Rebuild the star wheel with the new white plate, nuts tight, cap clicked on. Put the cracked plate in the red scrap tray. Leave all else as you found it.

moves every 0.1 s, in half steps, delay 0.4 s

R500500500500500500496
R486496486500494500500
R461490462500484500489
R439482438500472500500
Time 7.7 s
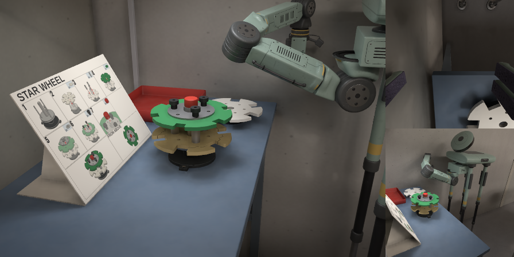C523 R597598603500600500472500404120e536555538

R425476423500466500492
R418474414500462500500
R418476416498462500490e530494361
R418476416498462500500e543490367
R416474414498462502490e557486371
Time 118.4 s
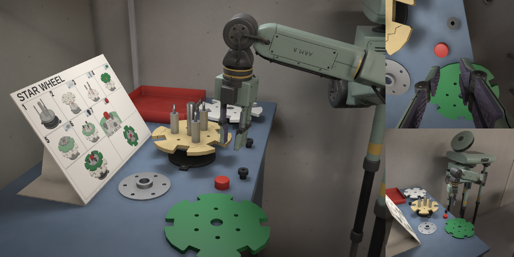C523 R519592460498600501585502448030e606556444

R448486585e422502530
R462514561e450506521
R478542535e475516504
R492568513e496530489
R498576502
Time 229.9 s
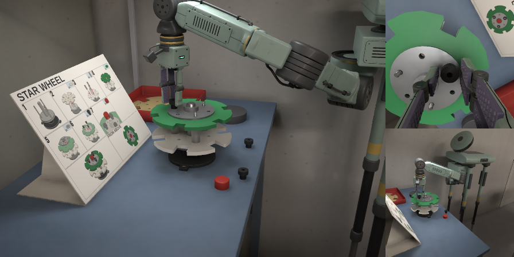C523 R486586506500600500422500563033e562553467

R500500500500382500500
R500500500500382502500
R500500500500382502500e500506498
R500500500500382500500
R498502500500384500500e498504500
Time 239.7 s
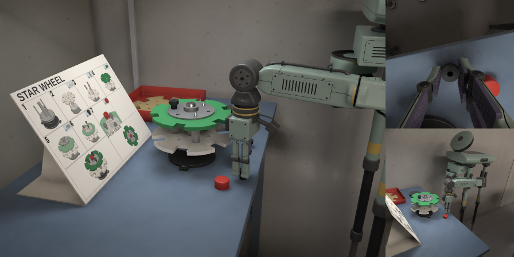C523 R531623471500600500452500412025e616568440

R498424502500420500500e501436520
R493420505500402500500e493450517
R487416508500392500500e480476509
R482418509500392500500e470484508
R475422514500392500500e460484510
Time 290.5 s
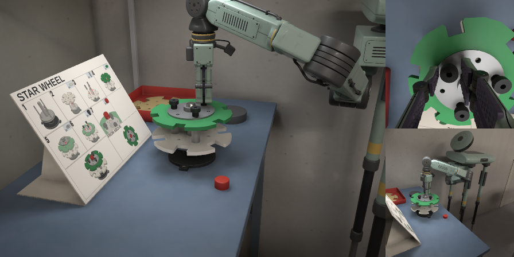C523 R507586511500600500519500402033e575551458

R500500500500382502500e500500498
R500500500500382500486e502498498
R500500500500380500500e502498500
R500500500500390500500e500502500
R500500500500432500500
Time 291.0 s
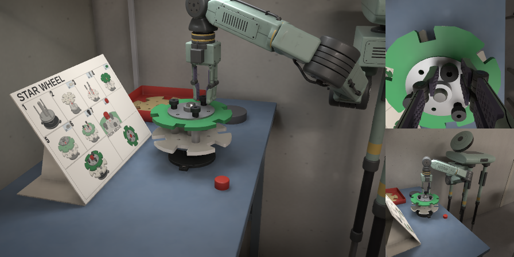C523 R507586511500600500593500463033e575551458

R500500500500476500500
hold
hold
R500500500500550500500
R500500500500600500500
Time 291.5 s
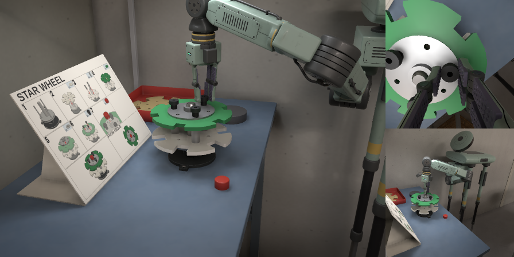C523 R507586511500600500588500547025e576551458

R500500500500618500500e486526496
R500500500500618500500e494508499
R500500500500620500500e502496500
R502500500500618500500e502498500
R502500500500616500500e502498500
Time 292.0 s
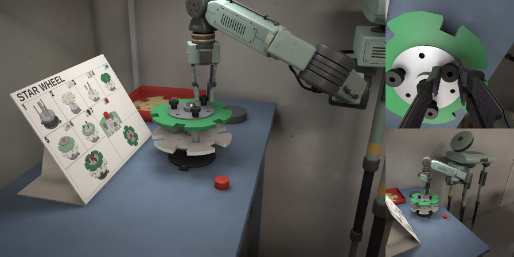C523 R507586511500600500600500491025e573556457

R502500498500616500500e498504500
R502500498500620500500e498502500
R502500498500620500500e502496500
R502500498500618500500e500500500
R500500498498618500500e502496500
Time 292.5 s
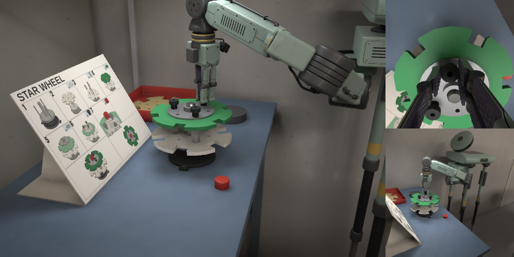C523 R507586511500600500546500411025e573556457

R500500498498618498500e496506499
R500500498498618500500e500500500
R500500498498616500500e500500500
R500500498500616500500e502496500
R500500498500620500500e504494501
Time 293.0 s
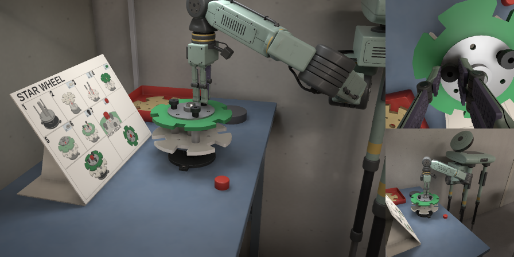C523 R507586511500600500440500420025e573556457

R500500498500618500500e500500500
R500500498500618500500e498504500
R500500498500618500500e498504500
R500500498500620500500e502496500
R498500498500620500500e500500500
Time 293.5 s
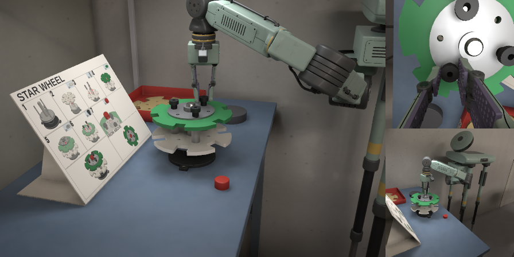C523 R507586511500600500404500528025e573556457

R498500498500618500500e502496500
R498500498500618500500e496508499
R500500500500616500500e484528498
R500500500500602500510e494510499
R500500500500520500508e514474502
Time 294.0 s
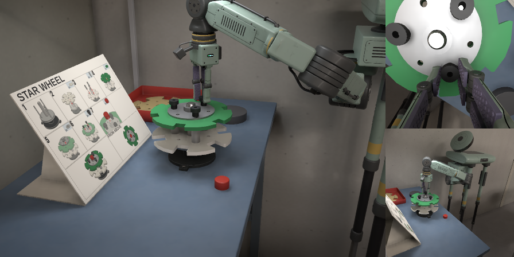C523 R507586511500600500484500599025e573556457

R500500500500432500500e526458504
R500500500500390500500
R500500500500380500500e510482504
R500500500500382500500e502496500
R498500500498382500500e502496500
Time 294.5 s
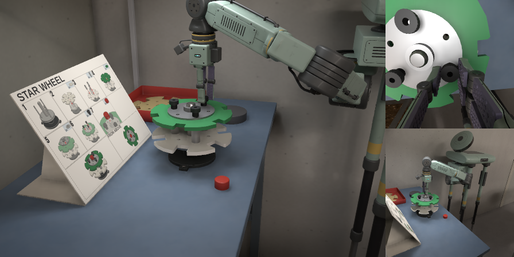C523 R507586511500600500533500594025e573556457

R500500500498382500500e498502500
R500500500500384502500
R500500500500382502500e500502500
R500498500500382500500
R500500500500382500500e498500502
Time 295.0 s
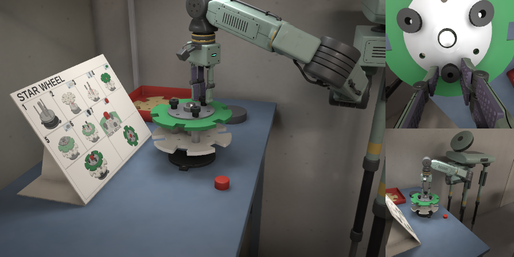C523 R507586511500600500430500571033e575551458

R500500500500384500500e496506497
R500500500502382500500e500500500
R500500500500382500500e498502500
R500500500500382500500
R500500500500384500500e500500500
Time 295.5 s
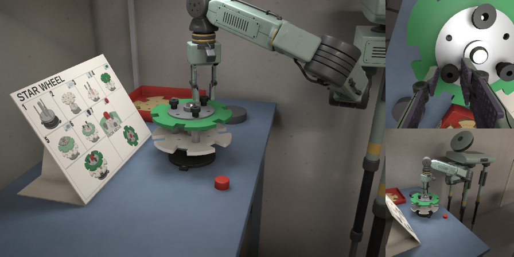C523 R507586511500600500409500458033e575551458

R500500500500382500500e498506500
R498500500500384500500e500502500
R500500500500384500500e498502500
R500500500500382500500e502498500
R500502500500382500500e500500500
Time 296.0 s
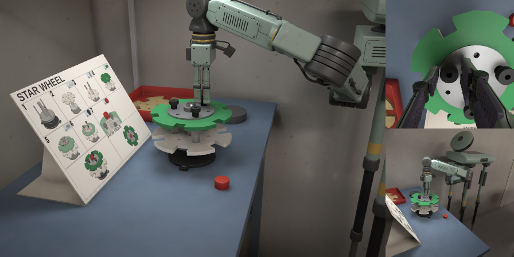C523 R507586511500600500497500400033e575551458

R500500500500382500500e500500500
R500500500500384502500e500502498
R500500500500384502482e504494501
R500500500500382500500e502498500
R500500500500398500500e500500500
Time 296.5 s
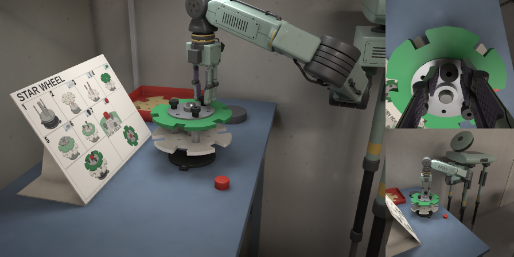C523 R507586511501600500583500444033e576551458

R500500500500480500500e498504500
R500500500500568500500
R500500500500610500500e481536493
R500500500500618500500e485528496
R502500500500620498500e492512499
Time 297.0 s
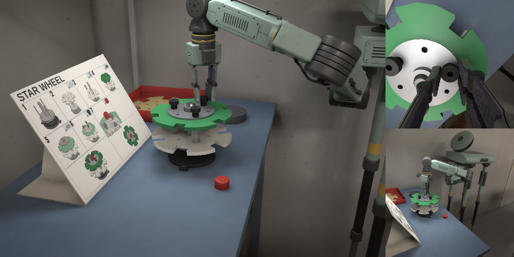C523 R507586511500600500595500531026e576551458

R502500500500616498500e498502500
R502500500500618498500e502494500
R502500500500616500500e500500500
R502500498498616500500e502498500
R502500498498620500500e498504500
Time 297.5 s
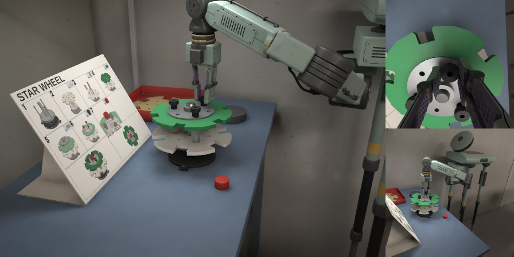C523 R507586511500600500572500430025e573556457

R502500498498620500500e500500500
R502500498498618500500e500496502
R502500498498618500500e502494502
R500500498498618500500e504492501
R501500496498620500500e500498500
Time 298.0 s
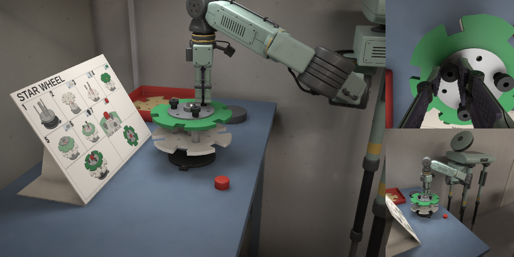C523 R507586511500600500470500405025e572557457

R501500496498616500500e500500500
R500500498498618500500e500502500
R500500498498616500500e504494501
R500500498498618500500e502498500
R498500498500620500500e504494501
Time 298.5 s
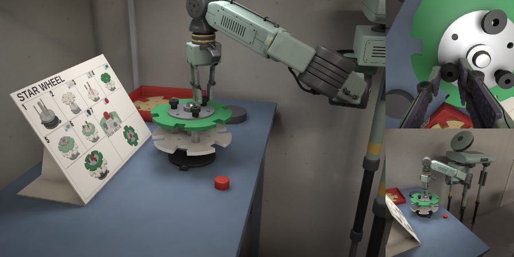C523 R507586511500600501403500474025e573556457

R498500498500620500500e498504500
R498500498500616502500e498502500
R498500498500616502500e502496500
R498500498500614500500e502498500
R498500500500600500500e494510499
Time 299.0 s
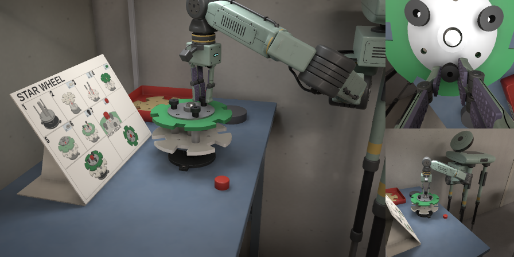C523 R507586511500600500443500582025e573557457

R500500500500580500500
R500500498500564500500e490518498
R500500498500554500500
R502500498500532500500
R502500498500514500500
